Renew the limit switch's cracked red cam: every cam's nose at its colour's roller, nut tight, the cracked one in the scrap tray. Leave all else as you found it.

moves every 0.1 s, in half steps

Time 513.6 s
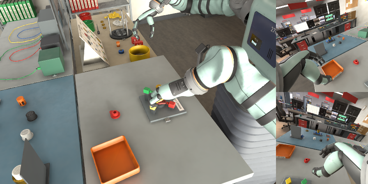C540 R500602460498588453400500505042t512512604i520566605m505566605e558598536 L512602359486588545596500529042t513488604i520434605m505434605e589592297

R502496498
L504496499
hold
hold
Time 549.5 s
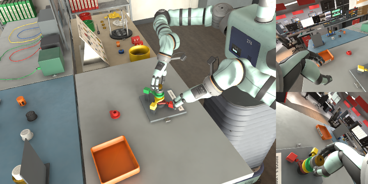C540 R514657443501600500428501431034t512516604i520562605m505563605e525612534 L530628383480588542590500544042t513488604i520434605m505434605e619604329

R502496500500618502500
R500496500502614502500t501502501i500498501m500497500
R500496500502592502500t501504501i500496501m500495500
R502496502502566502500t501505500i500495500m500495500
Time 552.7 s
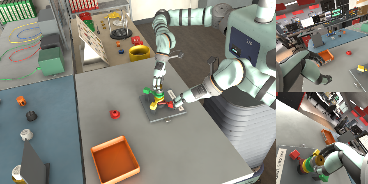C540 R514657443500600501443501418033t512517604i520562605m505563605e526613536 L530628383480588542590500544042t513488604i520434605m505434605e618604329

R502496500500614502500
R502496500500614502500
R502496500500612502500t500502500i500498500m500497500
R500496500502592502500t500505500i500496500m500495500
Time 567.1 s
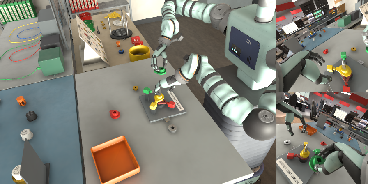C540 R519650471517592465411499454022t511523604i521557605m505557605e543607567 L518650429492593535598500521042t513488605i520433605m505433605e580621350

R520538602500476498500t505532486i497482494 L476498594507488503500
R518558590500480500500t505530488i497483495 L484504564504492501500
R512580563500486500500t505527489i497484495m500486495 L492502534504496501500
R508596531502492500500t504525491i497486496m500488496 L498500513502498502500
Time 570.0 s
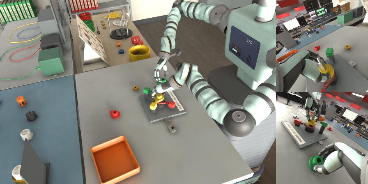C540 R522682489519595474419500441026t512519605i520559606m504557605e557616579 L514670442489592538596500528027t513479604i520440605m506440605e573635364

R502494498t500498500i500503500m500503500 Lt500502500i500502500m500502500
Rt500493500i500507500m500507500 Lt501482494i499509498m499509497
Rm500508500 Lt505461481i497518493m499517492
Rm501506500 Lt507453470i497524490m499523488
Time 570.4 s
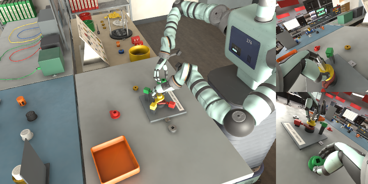C540 R522682489519595474419500441037t512514605i520565606m505564605e556616579 L514670442489592538596500528023t513477604i520443605m505442604e573635364

Lt507455471
Rt501499500 Lt506456472i496524490m500524489
R504486497 L501496496500500500500t505460477i494520492m504520491
R502460498 L501488496t504465482i494517494m504518493
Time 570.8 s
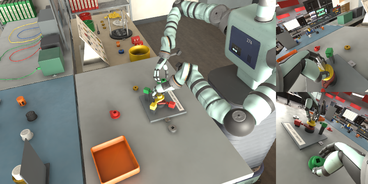C540 R523681489519595474419500441042t513512605i520566606m505567605e556615579 L514670442489592538596500528020t513476604i522444605m504442605e573635364

R499434496500502502500 L501472496t503471487i496514495m501515494
R494414489500504500500 L501446496t502477492i497511497m503512496
R486404482500508500500 L501426496t501482494i497509498m502509497
R474408470500514500500 L501420496t501486496i497507498m502507498
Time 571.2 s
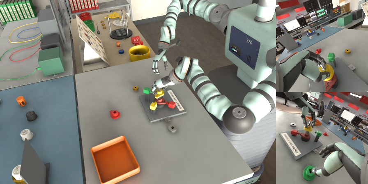C540 R521667487518595474418500443042t513512605i520566606m505567605e556606579 L514663442489592538596500528022t513477604i521443605m504442605e571630363

R459422457498520498500 L500422492t501487496i498506498m501507498
R442438440498528498500e439506449 L500430478t501486496
R429456426498536498500 L495450452500502500500t502479493i498509497m500511496
R421478418496540501500 L490482416500506500500t503473489i498513496m500514494
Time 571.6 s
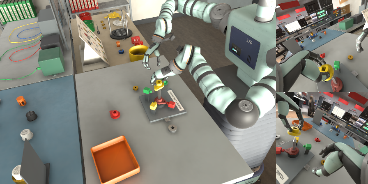C540 R507650475513594469407501463042t513512605i520566606m505567605e544606568 L513646437489592538596500527023t513478604i520443605m505441605e572620359

R418496414496542501500 L487508389500508500500t504468486i497515495m499516493
R418504414496542501500 L484518377500506500500t504467485i497516495m499517493
R418508414496542503500 L485526381500506500500
R417512416496544503500 L485542391500506502500t503469486i498515495
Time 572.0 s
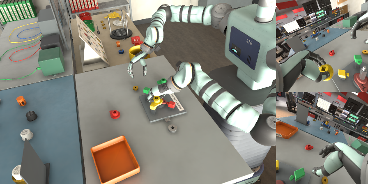C540 R488651456503593464400501493042t513512605i520566606m505567605e529612546 L509651411492592538598500522021t513476604i520443605m504442605e586623345

R417514418496544503500 L488564409500504502500t503471487m501516494
R419522420496542503500 L492590440t503473489i498513496m501515495
R427540427498538502500 L496596470498502500500t502475490m500514495
R444570444499530504500 L500576490t502477491i498511496m499513495
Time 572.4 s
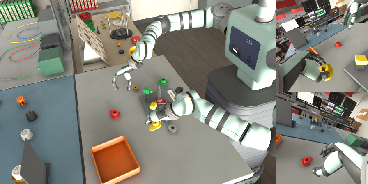C540 R469656438492593463403502524042t513512605i520566606m505567605e524617519 L507669396492592539598500519022t513477604i520443605m506441605e595633342

R465582464499520504500 L504548499t502478492i498511497m500512495
R483570487e508534460 L503522506t502479493i498510497m500512496
R496548501e505522485 L503506506
R501526506498500502500
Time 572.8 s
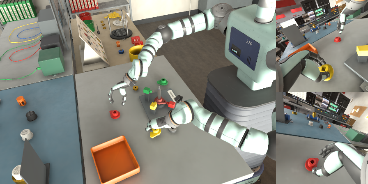C540 R464670433488592464405500532042t513512605i520566606m505567605e525624508 L507676396492592539598500519022t513477604i520443605m505441605e596637343

R503510504
Lt502477492i498511497
Lt502475491i498512497m500513495
Li498512496
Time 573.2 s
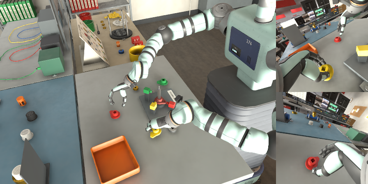C540 R464673433487592463405500532042t513512605i520566606m505567605e526625508 L507677396492592538598500519022t513477604i520443605m505441605e596637343

hold
Lt502476491
hold
R501498506 L501496504
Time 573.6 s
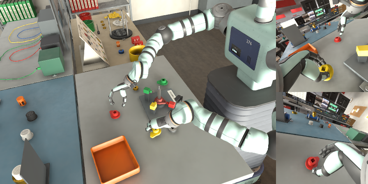C540 R464673433487592463405500532042t513512605i520566606m505567605e526625508 L507677396492592538598500519022t512477604i520443605m505441605e596637343

L501496506
L501496504
R503496504
hold
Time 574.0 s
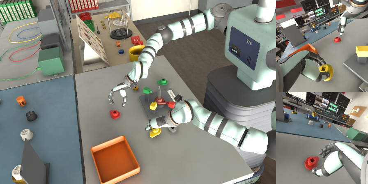C540 R464673433487592463405500532042t513512605i520566606m505567605e526625509 L507676397492592538598500519022t512477604i520443605m505441605e596637343

L502498502
R495504495 L501510504491500498500
R485516487 L502524508481500496500
R482528483 L502526508481500496500
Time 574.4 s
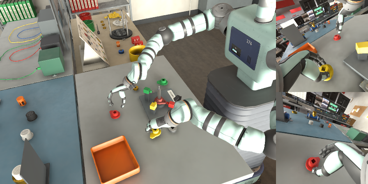C540 R462675432488592463405500532042t513512605i520566606m505567605e526626506 L507680397494595532598500519022t512477604i520443605m505441605e594638344

R485534487t500501500i500498500m500499500 L501518506487500496500t503478492i498511497m500512495
R492530491t500507500i500493500m500493500 L503508504t501490497i499505499m500506498
R500522498t500509500i500491500m500491500 Lt500501500i500499500m500500501
R502512502t501517496i499491498m500492497 L503496504m500499500
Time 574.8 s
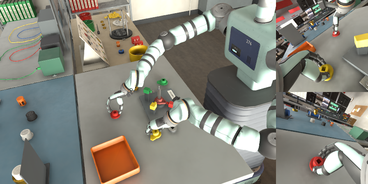C540 R459682429488592463405500532035t513515605i520562606m505563606e528629500 L507683397495596527598500519023t513478604i520443605m505441605e592639346

Rt500502500i500497500m500498500 L500494502t500501500i500498500m500498500
Rt500502500i500497500m500498500 L500494502t500501500i500498500m500498500
Rt502523493i498486497m499488497 Lt500503500i500496500m500496500
Rt505541478i497477491m499480491 Lt500509500i500492500m500492500
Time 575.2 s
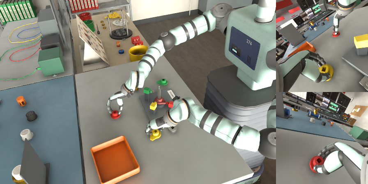C540 R459683429487592463405500532026t513520605i520558606m506558605e528629500 L507682397495596527598499519028t512480604i520441605m505439605e592638346

Rt507547470i496474488m499477488 Lt500508500i500494500m500494500
Rt506541476i497477490m499481490 Lm501498500
Rt505539479i495478491m500480491 L502496502
R503494504t505532486i494483494m501483494 L502474502
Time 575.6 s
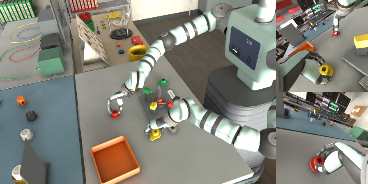C540 R459683429487592463405500532020t511524604i524555605m505558605e528629500 L507682397495596527598500519042t512488604i521434605m505433605e592638346

R502486502t505525490i494486495m500486495 L501444504
R503464504t506518494i496489497m498489496 L502420510500502500500
R505440507500496500500t505513497i497491498m500492498 L506402519
R519442525500472500500t503509498i497493499m500494499e483472560 L508400539502504502500
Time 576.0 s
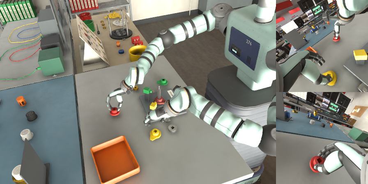C540 R459678430487592463405500532022t513522604i521557605m505557605e527626502 L507669399495596527598500518042t512488604i521434605m506434605e590630344

R534462548500444500500t501508498i498494498m501496499e482480607 L511408559504506501500i499499500
R543484563498428498500t500508498m501497499e493490622 L514428585506510501500
R546498569498420498500t500509498 L515450609508514500500
R547500566500418498500t500514496i498493498m500495498 L517472621510514500500
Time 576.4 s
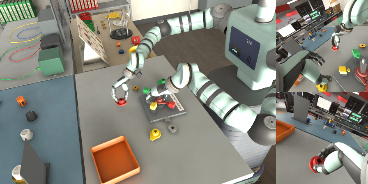C540 R469672441507592462402500482024t514520605i520556605m506557605e526623527 L510651417496595532599500511042t512488604i520433605m506434605e582623349

R549504564500418498500t501522493i498489497m500491496 L522494622512514500500
R549502562498418500500t502529489i498485496m499488495 L519502600511512502500
R548502560498418500500t503531488i498484495m499486494 L514502571506508501500
R550502560498418498500t502530488m499487495 L510500543504506501500
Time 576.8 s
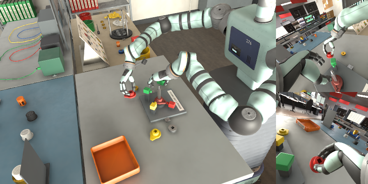C540 R478673454525592471425500434022t514521604i520556605m505556605e529626541 L513651438499593538600500503042t512488604i520433605m506434605e573626359

R550502560498418498500t502527489i497485495 L506500519
R552504557500416498500t502524492i498487496m500489496 L503498504502500500500
R552504557500416498500t501520494i498489497m501491497
R552504557500418500500t501518494i498490497m501492497
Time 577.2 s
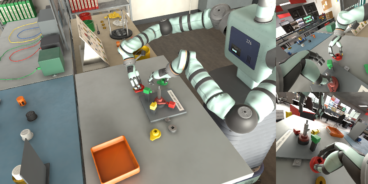C540 R490674467538592491478500402022t513522604i520556605m504556605e531630542 L514651442500592539600500502042t512488604i520433605m506434605e572626360

R552504557500420500500t501516495i498491497m501493497 L504498499
R546502548500432498500t500514496i499492498m500494498
R535500536502448498500i499492498
R523500524502466500500t501518495i498491498m500492498
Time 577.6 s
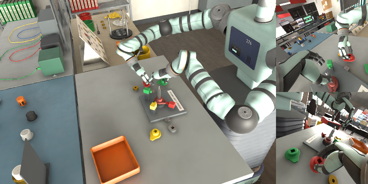C540 R500675479537592511532499405023t513521604i520556605m505557605e530630540 L514651442500592539600500502042t512488604i520433605m506434605e572626360

R514500511502482500500t501520494i498489497m500491497
Rt502521493m500490496
hold
Rt501520494m500491497
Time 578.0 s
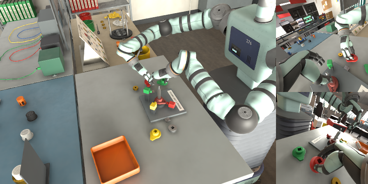C540 R502676482535592517543500410023t513521604i520556606m505557605e530629540 L514651442500592539600500502042t512488604i520433605m506434605e572626360

hold
hold
Rt502518495i498490497m500492497
Rt502517495i498491497
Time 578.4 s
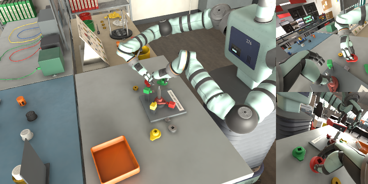C540 R502676482535592517543500410023t513521604i520556606m506557605e530629540 L514651442500592539600500502042t512488604i520433605m506434605e572626360

R504496497 L504498497
hold
Rt501519494i498490497
Rt502522493i498489497m499490496
